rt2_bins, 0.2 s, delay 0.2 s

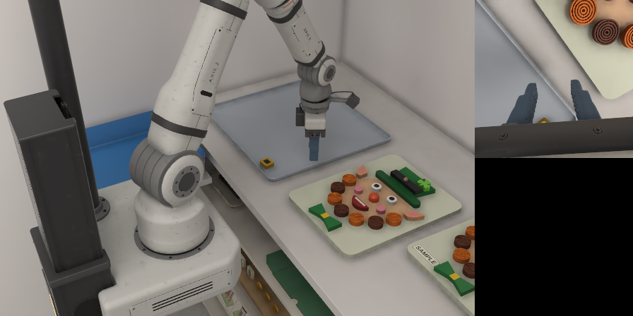R 477 126 917, 1 0 -100, -52 -86 0, 42. Base. Camera -240 -937 1808, 35 73 -58, 89 -45 -3

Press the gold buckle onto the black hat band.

0 106 151 123 129 127 170 157 128 128 128
